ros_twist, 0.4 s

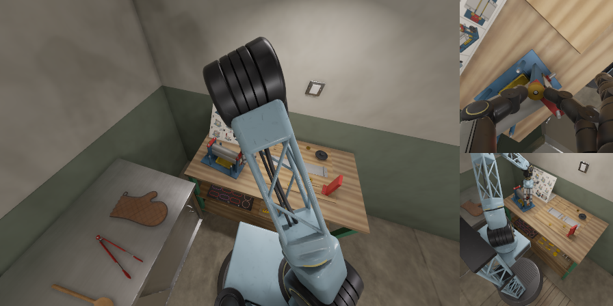R 617 335 1055, 0 0 -100, -81 -58 0, 23, tips 0 -25 176, 30 99 175, 0 21 178, -30 95 176. Base. Head 17 52. Camera 13 249 1775, 59 17 -79, 29 -96 1

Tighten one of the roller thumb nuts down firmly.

twist: {linear: {x: 0.000, y: 0.002, z: -0.001}, angular: {x: -0.01, y: 0.00, z: -0.68}}
gripper: {position: 0.008}
thumb: {thumb_x: 0.000, thumb_y: 0.000, thumb_z: 0.000}
index: {index_x: 0.000, index_y: 0.000, index_z: 0.000}
middle: {middle_x: 0.000, middle_y: 0.000, middle_z: 0.000}
ring: {ring_x: 0.000, ring_y: 0.000, ring_z: 0.000}
cmd_vel: {linear: {x: 0.000, y: 0.000}, angular: {z: 0.000}}
head: {pan: 0.00, tilt: 0.00}
